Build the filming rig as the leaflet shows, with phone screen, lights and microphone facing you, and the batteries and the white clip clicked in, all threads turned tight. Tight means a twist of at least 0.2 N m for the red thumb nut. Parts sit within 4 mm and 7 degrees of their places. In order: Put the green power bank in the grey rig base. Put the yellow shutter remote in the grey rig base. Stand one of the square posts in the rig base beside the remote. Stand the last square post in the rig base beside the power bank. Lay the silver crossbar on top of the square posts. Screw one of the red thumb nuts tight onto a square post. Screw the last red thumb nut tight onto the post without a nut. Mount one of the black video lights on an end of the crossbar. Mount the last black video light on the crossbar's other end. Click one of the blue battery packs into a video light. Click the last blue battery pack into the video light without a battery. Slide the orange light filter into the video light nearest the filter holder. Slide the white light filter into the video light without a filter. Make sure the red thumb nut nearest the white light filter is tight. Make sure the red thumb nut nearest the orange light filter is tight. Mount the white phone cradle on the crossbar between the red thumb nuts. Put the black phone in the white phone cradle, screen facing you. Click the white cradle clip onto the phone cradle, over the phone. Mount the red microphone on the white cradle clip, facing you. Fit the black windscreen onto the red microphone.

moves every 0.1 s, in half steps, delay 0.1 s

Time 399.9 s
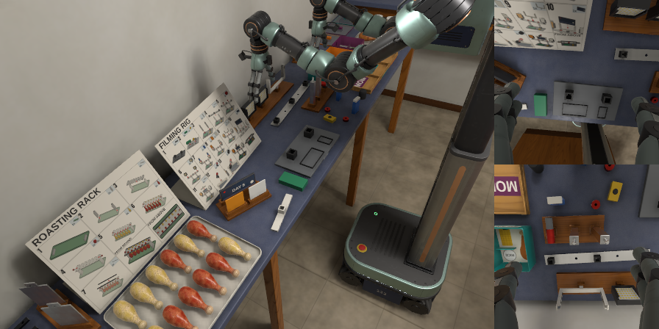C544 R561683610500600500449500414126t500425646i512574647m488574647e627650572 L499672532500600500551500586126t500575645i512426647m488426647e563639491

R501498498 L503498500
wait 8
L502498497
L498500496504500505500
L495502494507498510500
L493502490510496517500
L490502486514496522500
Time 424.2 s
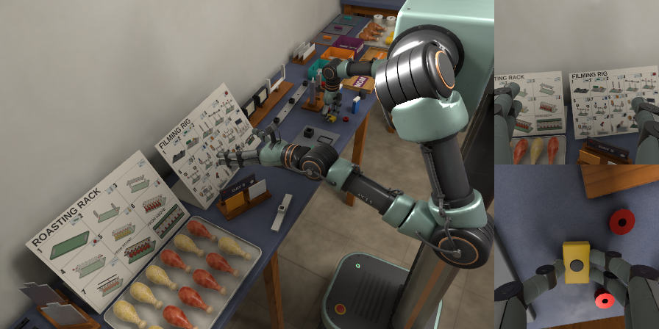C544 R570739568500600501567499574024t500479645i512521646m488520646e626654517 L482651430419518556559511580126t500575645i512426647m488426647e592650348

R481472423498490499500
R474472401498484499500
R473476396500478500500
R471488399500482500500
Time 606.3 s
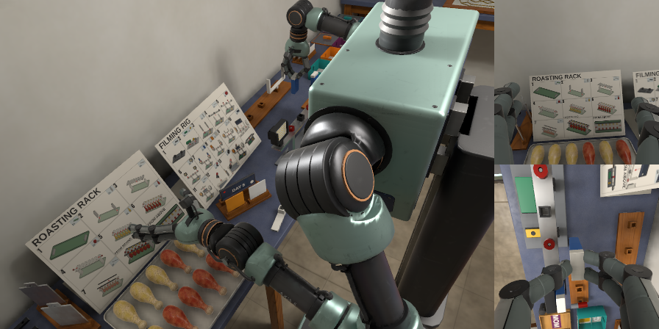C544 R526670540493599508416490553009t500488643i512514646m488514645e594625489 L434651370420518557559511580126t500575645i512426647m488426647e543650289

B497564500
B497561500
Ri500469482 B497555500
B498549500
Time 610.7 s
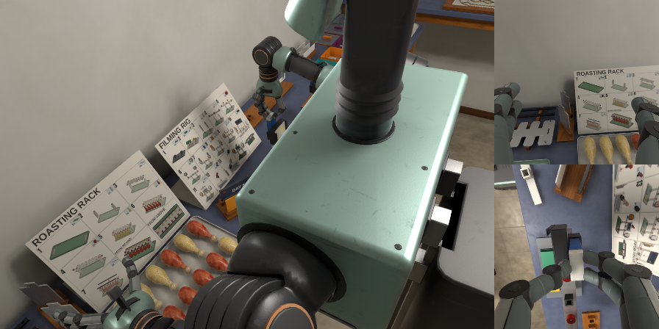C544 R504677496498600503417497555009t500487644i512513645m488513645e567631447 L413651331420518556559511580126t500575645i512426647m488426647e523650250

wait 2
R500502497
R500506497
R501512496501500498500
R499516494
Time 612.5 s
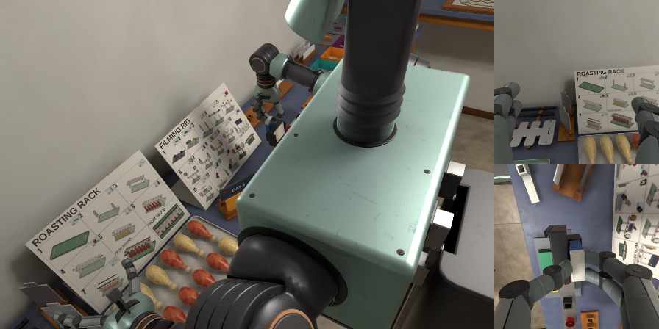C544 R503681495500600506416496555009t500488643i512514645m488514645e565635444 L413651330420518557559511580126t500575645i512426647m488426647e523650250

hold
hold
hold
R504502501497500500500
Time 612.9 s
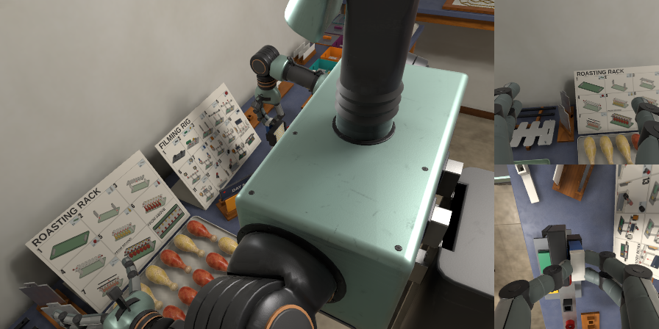C544 R503682495500600506416497555009t500488643i512514645m488514645e565635444 L413651331420518557559511580126t500575645i512426647m488426647e523650250

R509504504496502502500
R511504505496502502500
R510500503496500502500
R509500501496500502500
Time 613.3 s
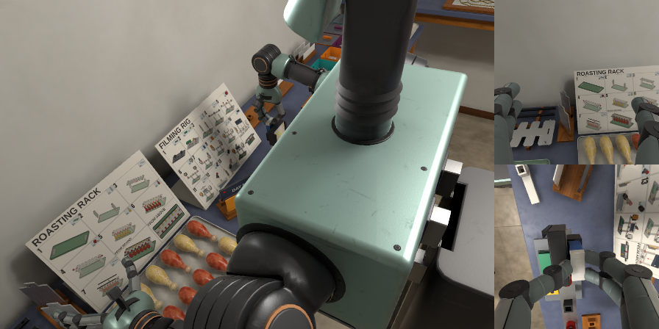C544 R504682496498600504417497555009t500488643i512514645m488514645e567633445 L413651331420518557559511580126t500575645i512426647m488426647e523650250

R507500500
R506500499
hold
hold
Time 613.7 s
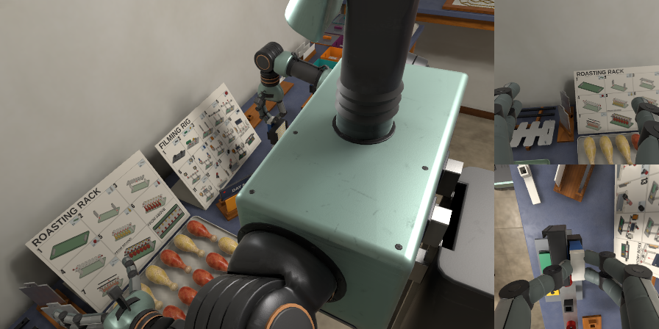C544 R505682497497600502417497555009t500488643i512514645m488514645e568632446 L413650331420518557559511580126t500575645i512426647m488426647e523650250

hold
Rt500527484i500477489m500476489
R502500497t500510496i500492497m500491497
R502498497t500499500i500501500m500501500
Rt500498500i500502500m500502500
Rt500498500i500503500m500503500
R502498497
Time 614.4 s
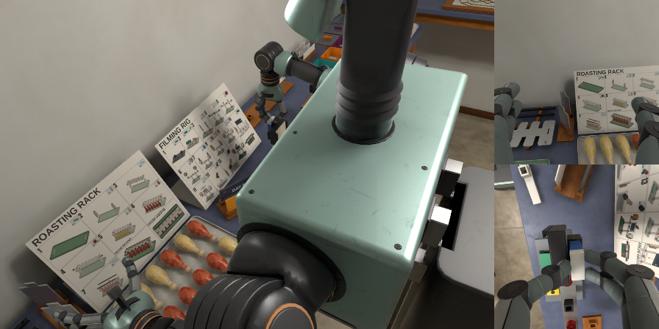C544 R505681496498600502417497556014t500485643i512517646m488517646e568632446 L413651331420518556559511580126t500575645i512426647m488426647e523650250

R499482494500502500500i500501500
R493468490500504500500
R473476469497508500500
R453498445496512499500t500498502i500498501m500498501
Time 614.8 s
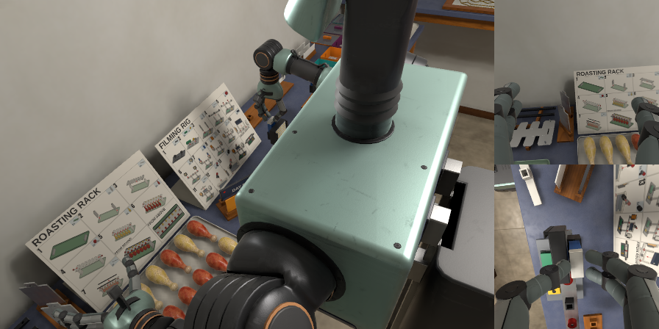C544 R504678495498600502418497557016t500485644i512518646m488518646e566633446 L413650331420518556559511580126t500575645i512426647m488426647e523650250

R435518425496516499500t500503499i500496499m500496499
R431532417494518498500t500499501i500498500m500498500
R435544415494520498500t500508498i500493498m500493498
R443556421496522499500t500497502i500501501m500501501
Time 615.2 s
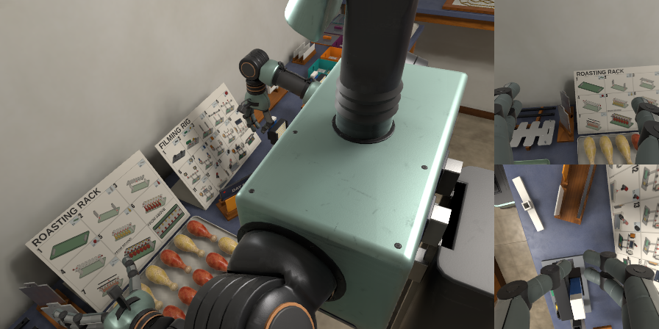C544 R490683480499600498426500567013t500485644i512515646m488515646e554643436 L413651331419518556559511580126t500575645i512426647m488426647e523650250

R451568424498522499500t500497502m500501501
R453574428501520498500i500503501
R454574430503516500500t500498500
R455576429503516500500m500501500
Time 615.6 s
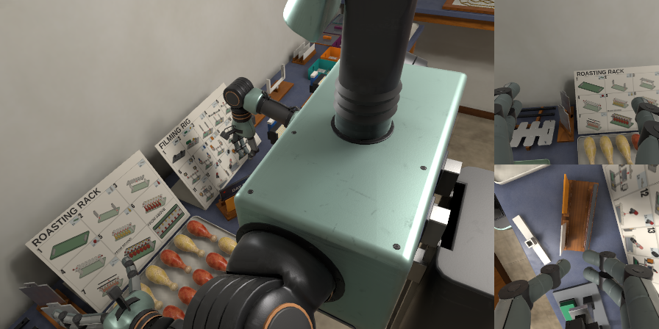C544 R479698464499600497437502577015t500484646i512516646m488515646e544652420 L413650331419518556559511580126t500575645i512426647m488426647e523650250

R457568433504514498500
R459562437503512500500
R469546451503510500500
R478534465503508500500
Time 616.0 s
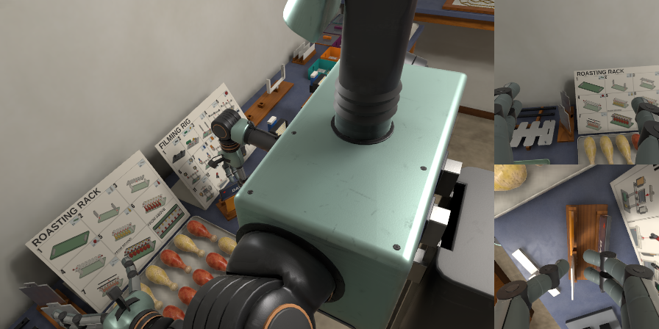C544 R470713450500600499445501583016t500483645i512516646m488516646e536656407 L413651331419518556559511580126t500575645i512426647m488426647e523650250

R490516483
hold
R503500500
hold
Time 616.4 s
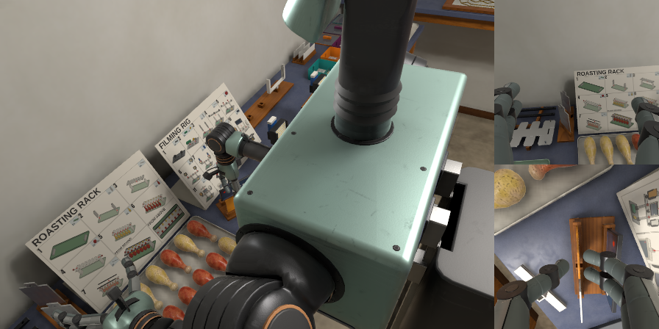C544 R468716447500600500447500585016t500483645i512516646m488516646e535656405 L413651331420518557559511580126t500575645i512426647m488426647e523650250

hold
hold
R500514503
R500530503499500502500t500504500i500496500m500496500
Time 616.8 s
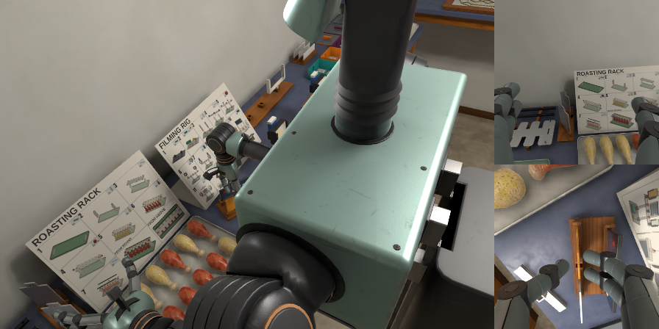C544 R467717447500600500447500585016t500483645i512516646m488516646e535656405 L413651331420518557559511580126t500575645i512426647m488426647e523650250

R500532503i500495500m500495500
R502526501t500504500m500495500
R501512498t500504500i500495500m500495500
Rt500504500i500495500m500495500
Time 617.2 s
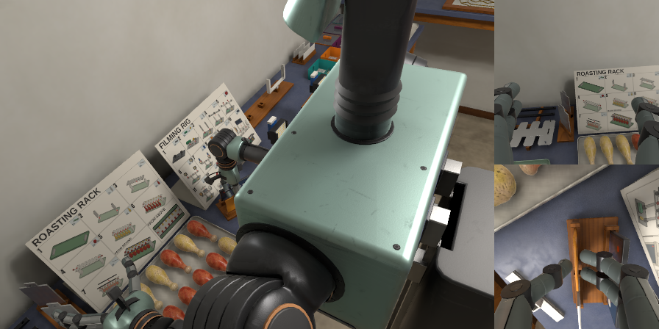C544 R467723448500600499447500585006t500488645i512511647m488511647e534656405 L413651331420518556559511580126t500575645i512426647m488426647e523650250

Rt500504500i500495500m500495500
Rt500504500i500495500m500495500
Rt500502499i500498499m500498499
Rt500509496i500494497m500494497
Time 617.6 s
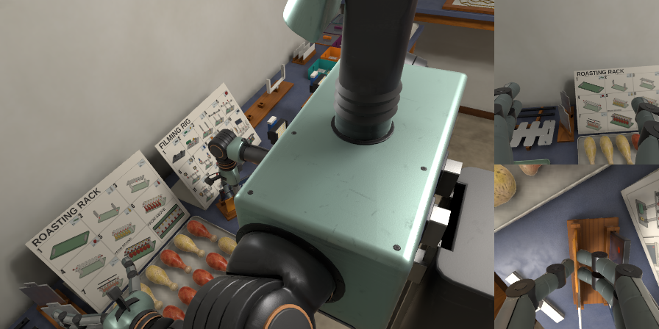C544 R467723448500600500447500585000t500490646i512507647m488507647e534656405 L413651331420518557559511580126t500575645i512426647m488426647e523650250

Rt500515492i500489494m500489494
Rt500516492i500488494m500488494
Rt500516492i500488494m500487494
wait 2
R501492498
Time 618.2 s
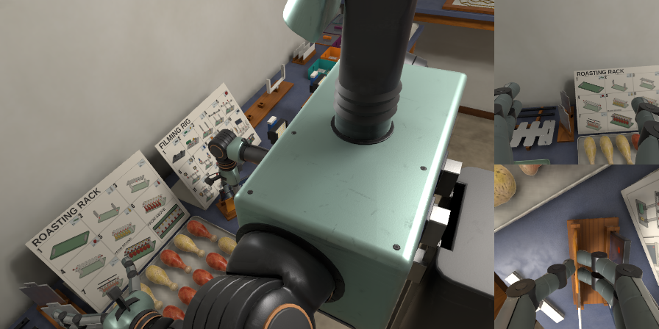C544 R467723448500600499447500585000t500492645i512506646m488506646e534656405 L413651331420518557559511580126t500575645i512426647m488426647e523650250

R500484500
R500474500498498499500
R502466501
R503464500500500500500
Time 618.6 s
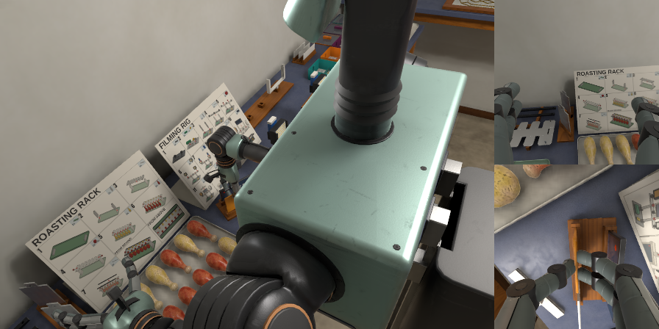C544 R467718448500600499446501584000t500492645i512506646m488506646e534656406 L413651331420518557559511580126t500575645i512426647m488426647e523650250

R501468498
R501480498
hold
hold
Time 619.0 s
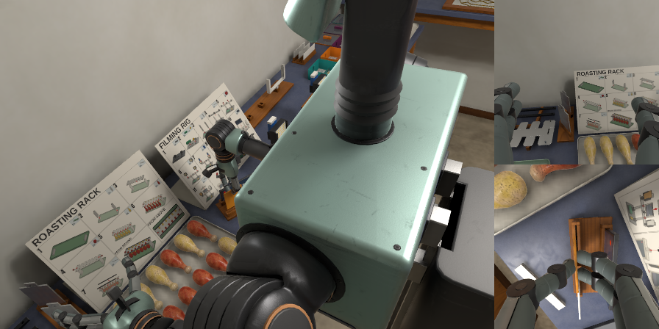C544 R467714448500600499446501584000t500492645i512506646m488506646e535656406 L413651331420518557559511580126t500575645i512426647m488426647e523650250

hold
hold
R507480505497494505500
R512460514495488511500
R523440523494488515500
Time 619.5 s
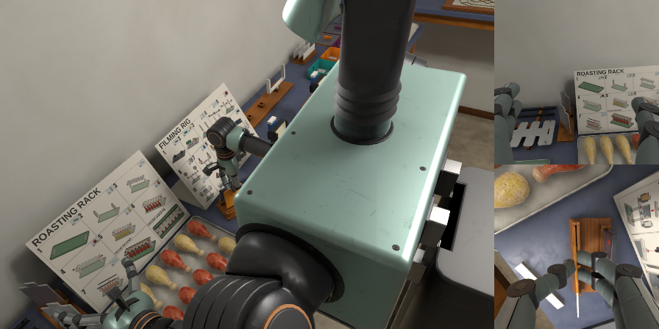C544 R468710449496600497443500582000t500492645i512506646m488506646e537656408 L413651331420518557559511580126t500575645i512426647m488426647e523650250

R531424529495488518500
R540414533493486517500
R545410537494486515500
R550410540494488513500
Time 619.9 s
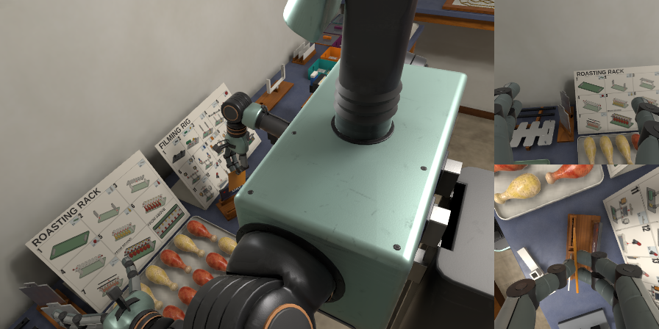C544 R475693456485599492435496576000t500492645i512506646m488506646e551653421 L413651331420518557559511580126t500575645i512426647m488426647e523650250

R553412543495490511500
R555418544494490508500
R559422549494488505500
R561428553494488501500
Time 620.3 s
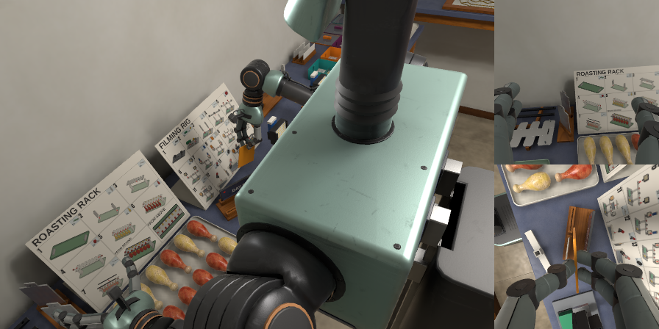C544 R487675466479597487430495571000t500492645i512506646m488506646e568639440 L413651331420518557559511580126t500575645i512426647m488426647e523650250

R564436558494488498500
R567448562492488497500
R569460566493486495500
R564478565493486493500
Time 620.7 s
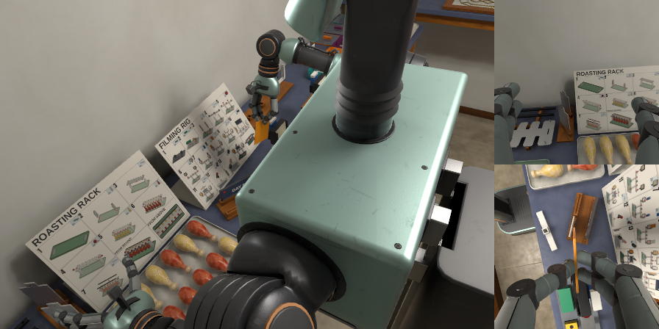C544 R501664480483597481423499564000t500492645i512506646m488506646e578621451 L413651331420518557559511580126t500575645i512426647m488426647e523650250

R558494563493488493500
R541510546493490495500
R529516532497490498500
R512512514
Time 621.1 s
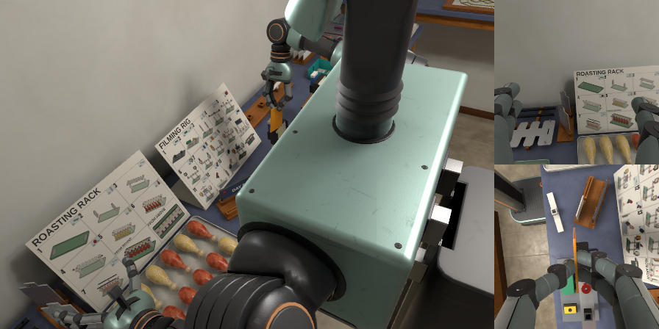C544 R511665491488596475418505557000t500492645i512506646m488506646e576619453 L413651332420518557559511580126t500575645i512426647m488426647e523650250

hold
hold
R502496497
R502496497501500498500
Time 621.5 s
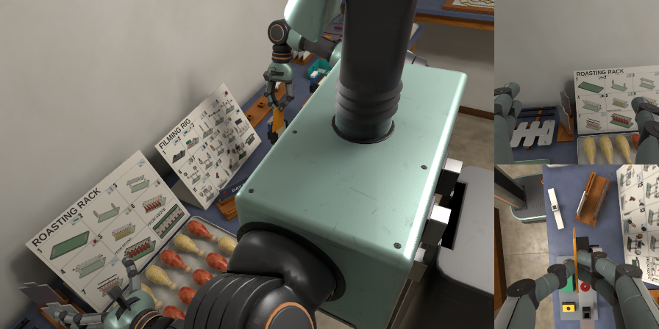C544 R511666492489596475418505557000t500492645i512506646m488506646e576619453 L413651331420518556559511580126t500575645i512426647m488426647e523650250

R501488498509498494500
R500482500516498492500
R501480496524498487500
R503484490528498488500
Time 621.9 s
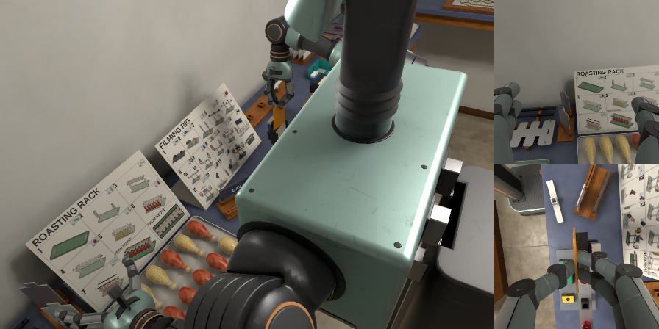C544 R511664492495599485417504556000t500492645i512506646m488506646e576619453 L413651332420518556559511580126t500575645i512426647m488426647e523650250

R505494486526498491500
R505502489521498495500
R505502493512500496500
hold
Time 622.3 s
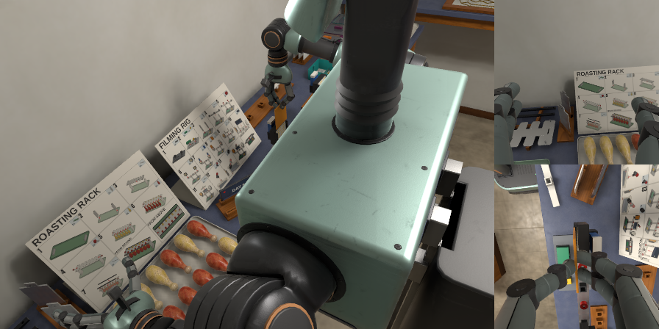C544 R512663491500600500417500555000t500492645i512506646m488506646e580618452 L413650331420518556559511580126t500575645i512426647m488426647e523650250

R500500497500500500500
hold
hold
R502496497
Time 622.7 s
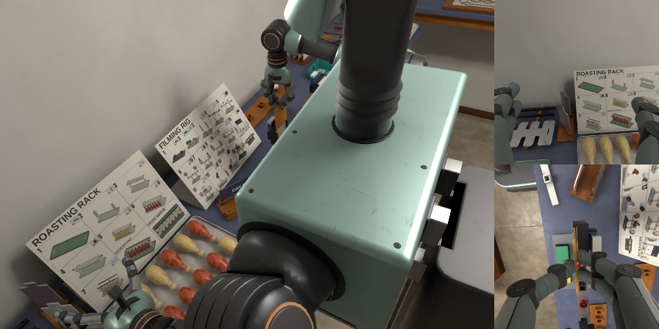C544 R512664491500600500417500555000t500492645i512506646m488506646e580618452 L413651331420518556559511580126t500575645i512426647m488426647e523650250

R501498498
R498500503497500500500
R496504502496500499500
R497506500
R500508497
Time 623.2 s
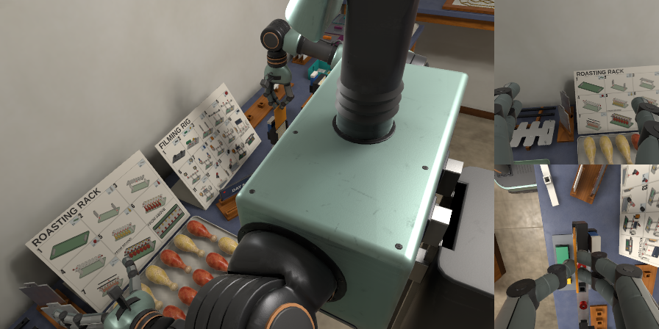C544 R511665492500600498417501555000t500492645i512506646m488506646e578621451 L413651331420518556559511580126t500575645i512426647m488426647e523650250

R502506497
R502506497
R502506497
R501508496
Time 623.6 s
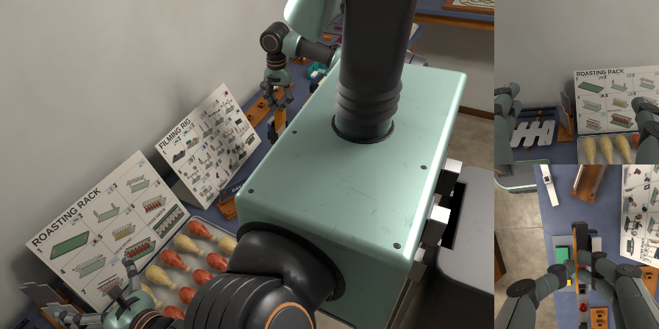C544 R512667492500600498417501555000t500492645i512506646m488506646e577622451 L413650331420518556559511580126t500575645i512426647m488426647e523650250

R501508496
R500506497
hold
hold
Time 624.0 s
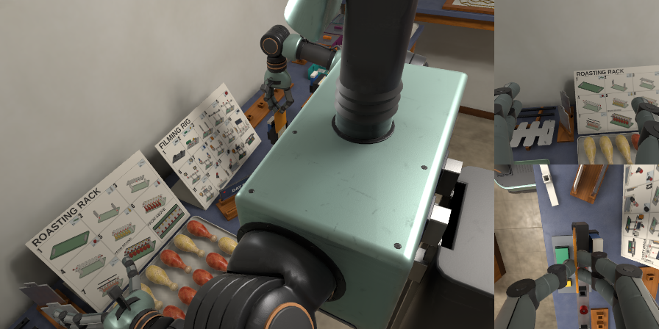C544 R511669492500600498417501555000t500492645i512506646m488506646e577623450 L413651331420518556559511580126t500575645i512426647m488426647e523650250

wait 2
R502508497
R502518497
R501524496
R501526496500500497500
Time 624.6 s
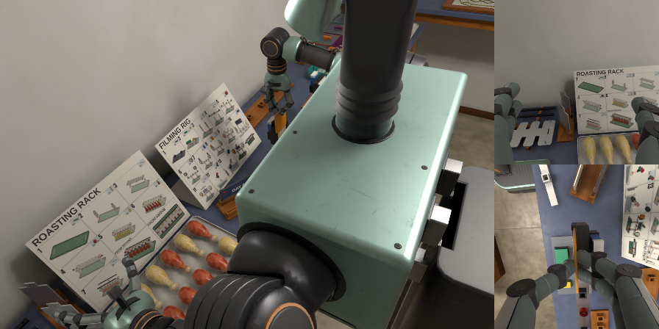C544 R512672492500600498417501555000t500492645i512506646m488506646e577624449 L413651331420518556559511580126t500575645i512426647m488426647e523650250

R500526497
R500522497498500496500
R500518497
R500514497
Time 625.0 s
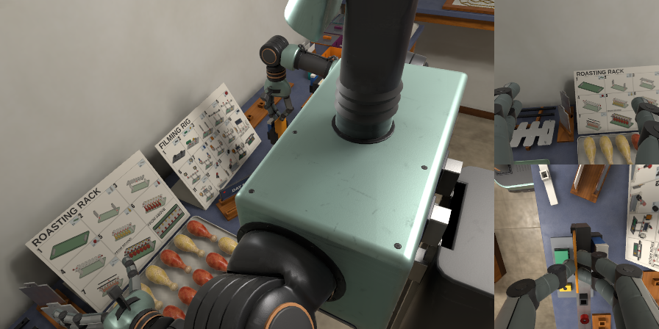C544 R511677492503600497417504555000t500492645i512506646m488506646e574629447 L413651331420518556559511580126t500575645i512426647m488426647e523650250

R501510498
R502506497
R502502497498500499500
hold
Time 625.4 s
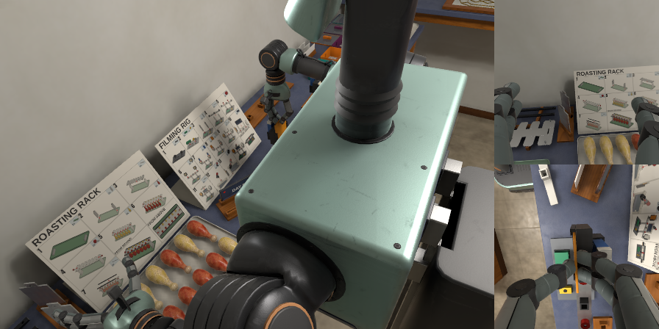C544 R511680492503600497417504555000t500492645i512506646m488506646e573630447 L413651331420518556559511580126t500575645i512426647m488426647e523650250

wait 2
Rt500512494i500491496m500491496
Rt500504498i500497499m500497499
Rt500499500i500501500m500501500
Rt500498500i500502500m500502500
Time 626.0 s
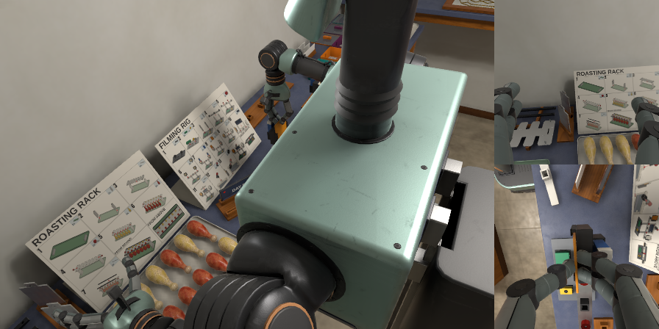C544 R511680492503600496417505555000t500491645i512507646m488507646e573630447 L413651331420518556559511580126t500575645i512426647m488426647e523650250

Rt500497500i500503500m500503500
Rt500496500i500504500m500504500
Rt500495500i500505500m500505500
Rt500497500
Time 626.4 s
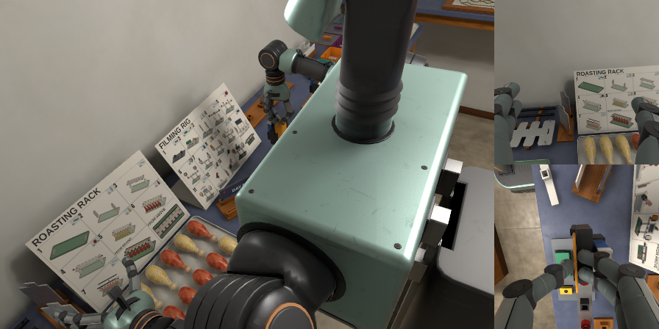C544 R511680492503600496417505555007t500487645i512511646m488511646e573630447 L413651331420518556559511580126t500575645i512426647m488426647e523650250

Ri500503500m500503500
hold
hold
hold
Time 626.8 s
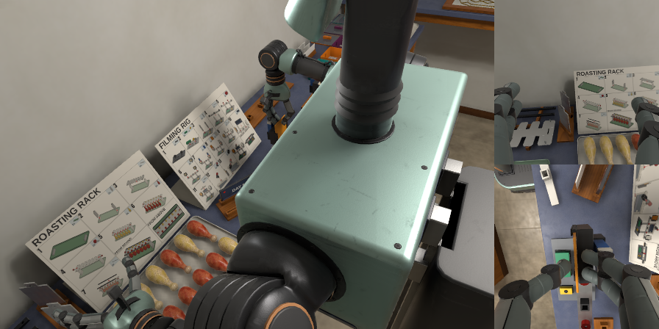C544 R511680492503600496417505555012t500485645i512514646m488514646e573630447 L413651331420518556559511580126t500575645i512426647m488426647e523650250

hold
hold
R501494496
R499480494
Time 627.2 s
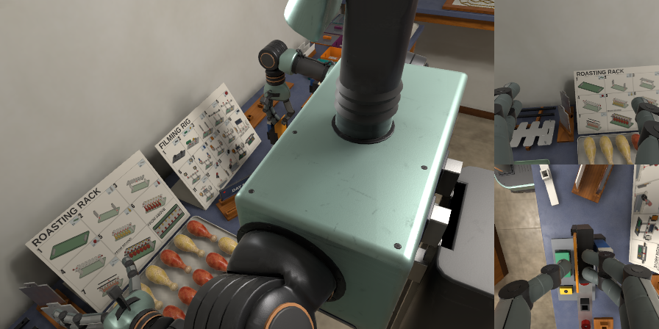C544 R511680492503600496417505555012t500485645i512514646m488514646e573630447 L413651331420518556559511580126t500575645i512426647m488426647e523650250

R493466490502504501500
R474472467504510501500
R457490443504518501500t500498500i500502500m500502500
R445522429506524502500
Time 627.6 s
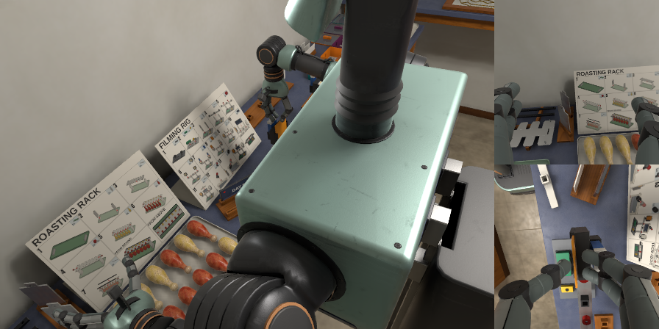C544 R507675487503600498420504560012t500485645i512514646m488514646e571632445 L413650332419518556559511580126t500575645i512426647m488426647e523650250

R443548428505526503500
R448572431503524502500
R458584441502522501500
R467592447502522501500
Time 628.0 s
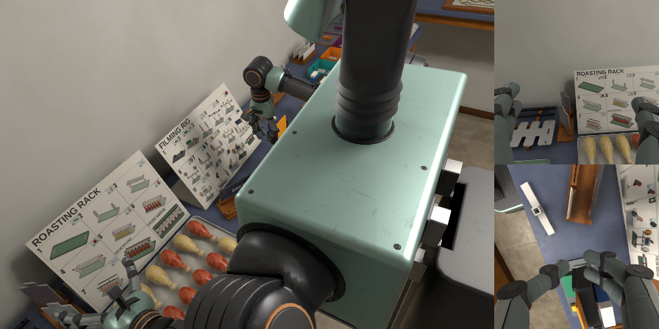C544 R496687473501600500432501573016t500483645i512516646m488516646e561646432 L413651331419518556559511580126t500575645i512426647m488426647e523650250

R470594449500520503500
R472590453500516503500
R477580459500512500500
R483566468500510500500
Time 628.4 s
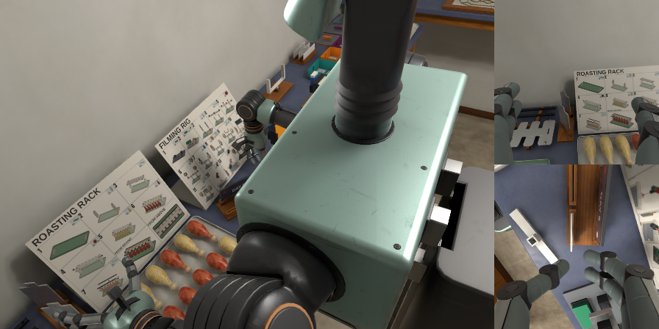C544 R489707463500600500443500582016t500483645i512516646m488516646e555654419 L413650331419518556559511580126t500575645i512426647m488426647e523650250

R490544483502506501500
R499524492
hold
hold
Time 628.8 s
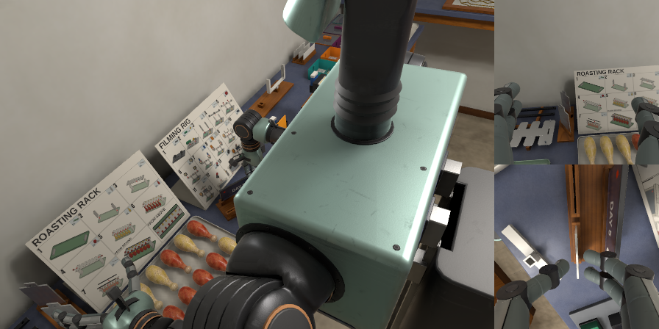C544 R487716460500600501446500584016t500483645i512516646m488516646e553656415 L413651331420518556559511580126t500575645i512426647m488426647e523650250

hold
R502516501499502502500
R502532504t500503500i500496500m500496500
R502532501t500504500i500495500m500495500
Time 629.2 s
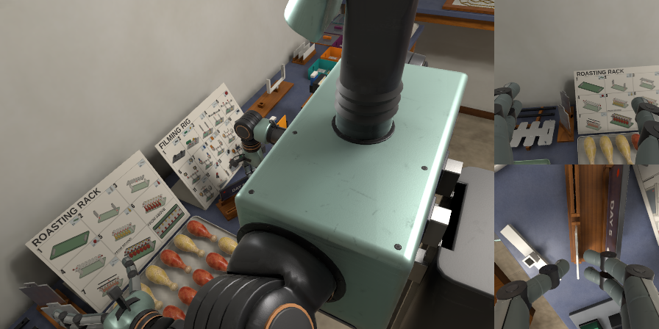C544 R487719460500600500447500585016t500483645i512516646m488516646e553656415 L413651331420518557559511580126t500575645i512426647m488426647e523650250

R501524498t500504500
R501512498t500504500i500495500m500495500
Rt500504500i500495500m500495500
Rt500504500i500495500m500495500
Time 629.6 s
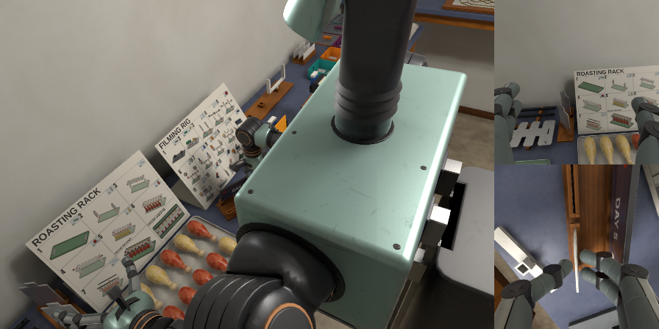C544 R487723460500600500447500585005t500488645i512510647m488510647e552656415 L413651331420518556559511580126t500575645i512426647m488426647e523650250

Rt500504500i500495500m500495500
Rt500501500i500499500m500499500
Rt500506497i500495497m500495497
Rt500512494i500491495m500491495
Rt500516492i500488494m500488494
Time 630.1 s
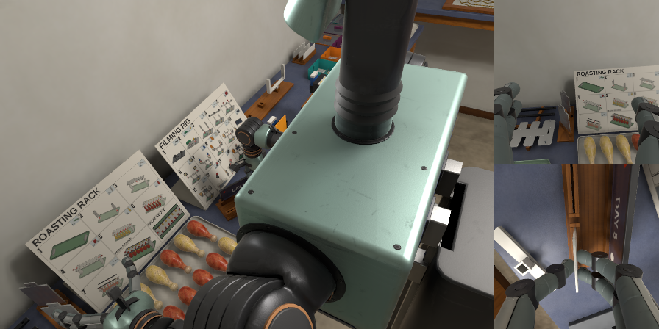C544 R487723461500600500447500585000t500491645i512506646m488506646e552656415 L413651331420518556559511580126t500575645i512426647m488426647e523650250

hold
Rm500488495
Ri500488495
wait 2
R501492498
R503484500500502500500
R503472500
